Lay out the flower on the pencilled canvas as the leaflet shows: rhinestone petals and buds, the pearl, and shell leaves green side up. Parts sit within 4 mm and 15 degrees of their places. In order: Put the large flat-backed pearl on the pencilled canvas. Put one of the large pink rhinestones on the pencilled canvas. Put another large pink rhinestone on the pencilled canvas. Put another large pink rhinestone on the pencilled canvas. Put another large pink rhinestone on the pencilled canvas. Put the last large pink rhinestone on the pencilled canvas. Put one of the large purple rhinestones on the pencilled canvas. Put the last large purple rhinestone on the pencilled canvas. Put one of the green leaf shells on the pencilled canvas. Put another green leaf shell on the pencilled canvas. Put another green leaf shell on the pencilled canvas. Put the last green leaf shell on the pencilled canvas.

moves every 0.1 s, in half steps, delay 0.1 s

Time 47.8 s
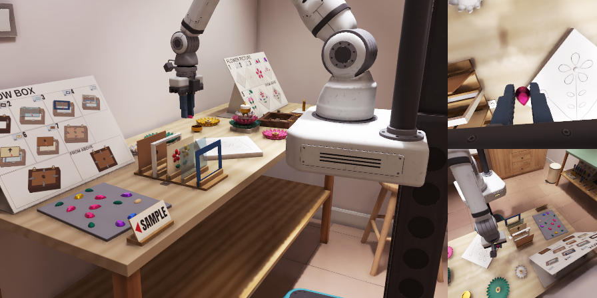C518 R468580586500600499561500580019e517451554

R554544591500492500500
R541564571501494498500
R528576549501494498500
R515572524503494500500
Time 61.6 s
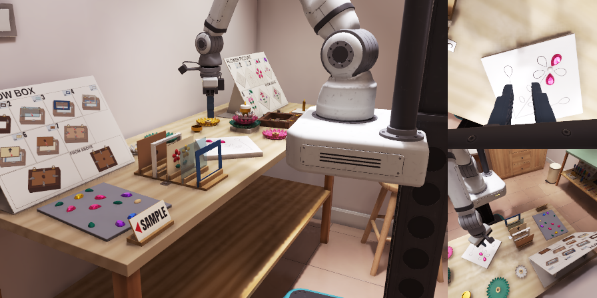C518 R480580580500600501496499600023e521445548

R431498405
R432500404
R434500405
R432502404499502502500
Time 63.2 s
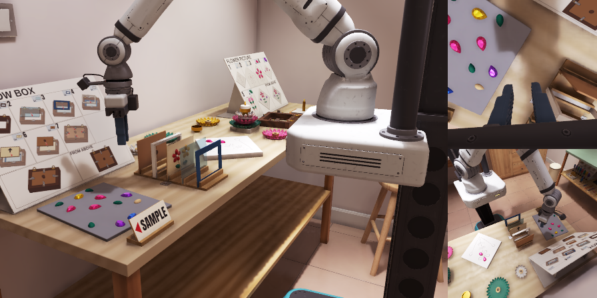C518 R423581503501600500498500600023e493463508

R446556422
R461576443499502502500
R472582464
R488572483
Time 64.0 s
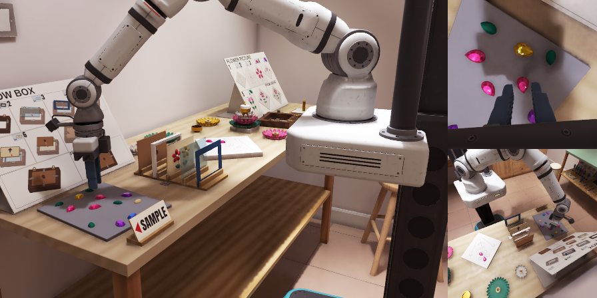C518 R414602489500600500498500600023e483482500

hold
hold
R500518500
R503534500
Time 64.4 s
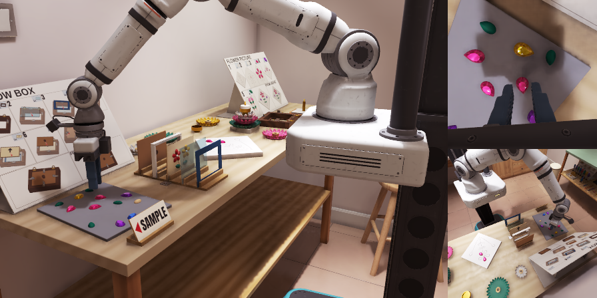C518 R414604489500600500498500600023e482483500

R503542500
R500532500
R500520500
R500512500
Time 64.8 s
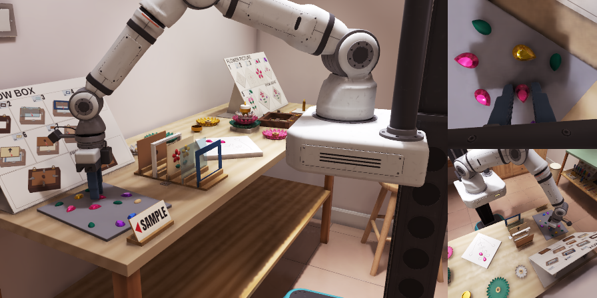C518 R414610489500600500498500600023e480487500

hold
hold
R500502500500500500497
hold
R500502500500500500497
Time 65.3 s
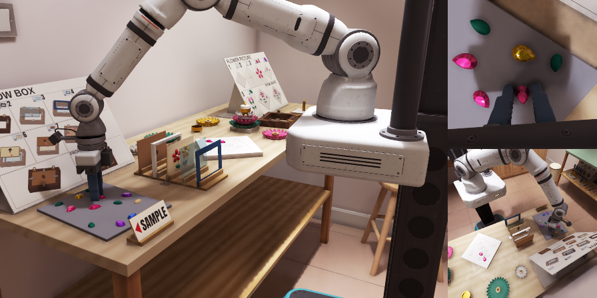C518 R414610489500600500498500600020e480487500

R500502500500500500497
hold
R500502500500500500497
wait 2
R500484500
R500462500
R502434504500496500500
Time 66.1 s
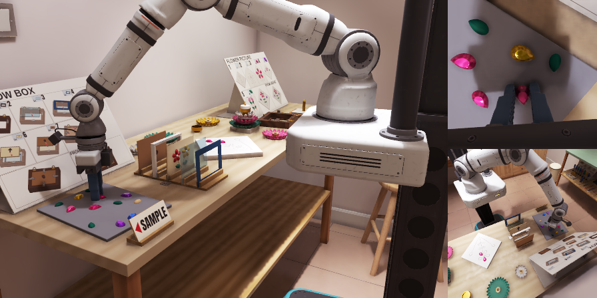C518 R414607489500600500498500600019e481485500

R508416509500494500500
R515404524500490500500
R524402541500488500500
R536416562500486500500
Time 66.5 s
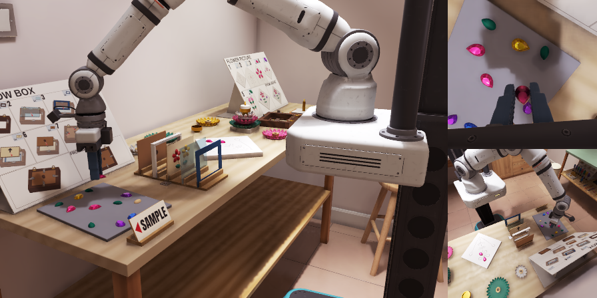C518 R417589494500600500492500600019e488471503

R547436578500486500500
R555464589500486497500
R558480596501484498500
R561494599501484498500
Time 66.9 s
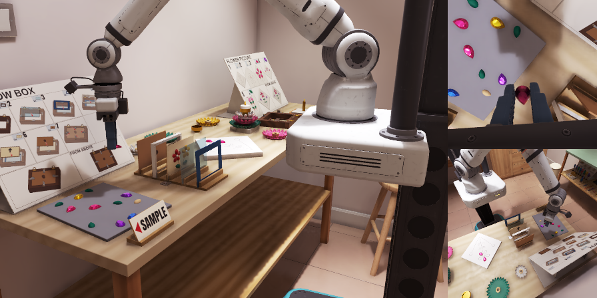C518 R426581508500600500484500599019e496459512

R561496599500486500500
R563500600500486500500
R560500600500486500500
R560500600501486498500
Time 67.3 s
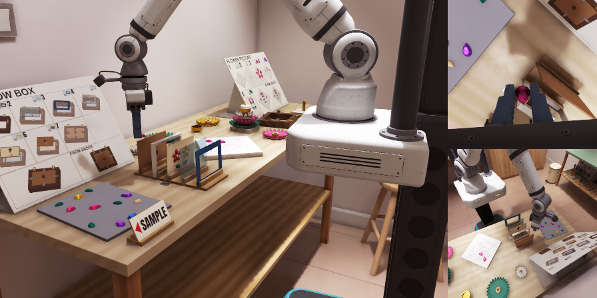C518 R438580528500600500473500596019e502453523

R560498600501486498500
R561500599501486498500
R561500599500486500500
R561500599500486500500
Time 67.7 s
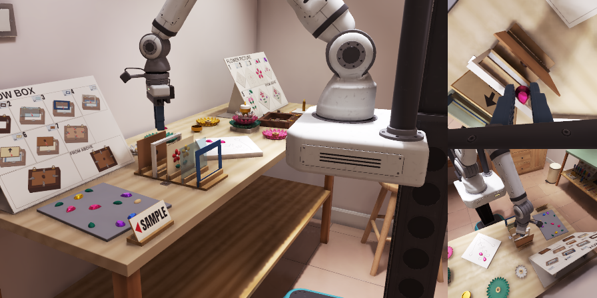C518 R450580548500600500464500593019e508450533

R561498599500486500500
R560498600502486501500
R561500599503486500500
R561504599501486498500
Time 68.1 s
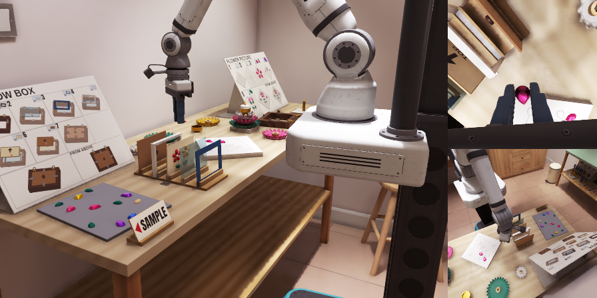C518 R463580568499600500455500589019e515448544

R559512597501486498500
R557530593500486500500
R552548584500486500500
R539566564501486498500
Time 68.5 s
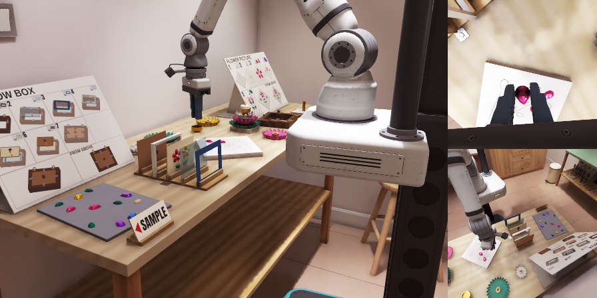C518 R476585588500600499445501584019e518451556

R526574545503486500500
R513568522503488500500
R507552510502490501500
R502528501
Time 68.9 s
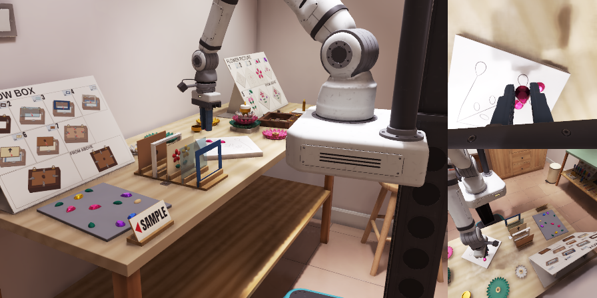C518 R479599595500600500438500579019e514459564

hold
R500500500
hold
R500500500
R500508500
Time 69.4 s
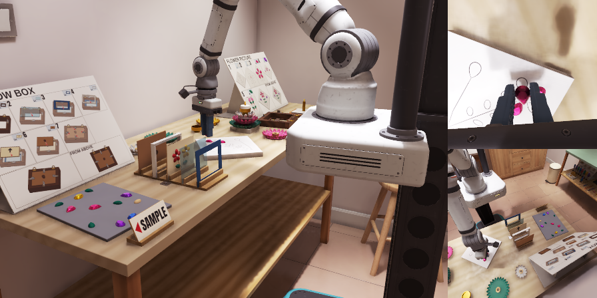C518 R479600595500600500438500578019e514460565

R501526498
R501536498
R501536498
R498524499
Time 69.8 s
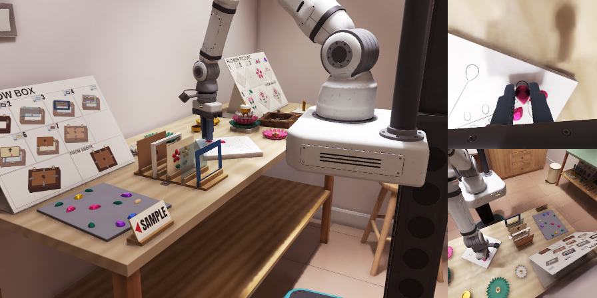C518 R479605595500600500438500578019e511464567

R500514500
R499506502500500500504
R500502500
hold
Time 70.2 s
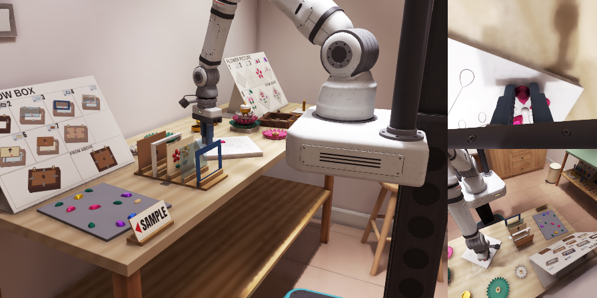C518 R479608595500600500438500578023e510466568

hold
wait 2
R500482500
R500460500
R496430495500496500500
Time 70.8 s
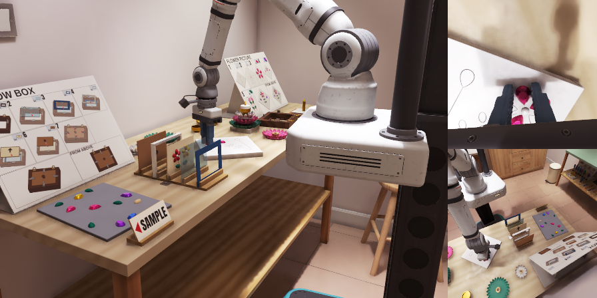C518 R479604595500600500438500578023e512463566

R494416485500492500500
R481406468500490500500
R469410449500488500500
R454426428498486499500
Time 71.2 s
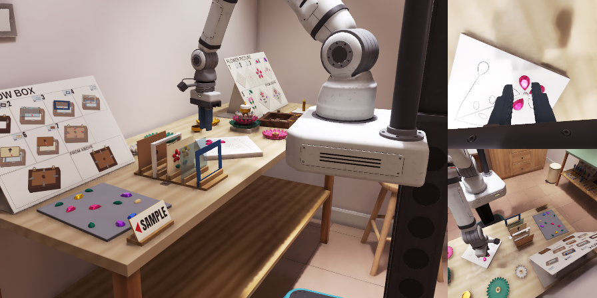C518 R476587589500600501433499574023e517452556

R446450412498486499500
R439476404500486500500
R437490400500486500500
R437498397500486500500
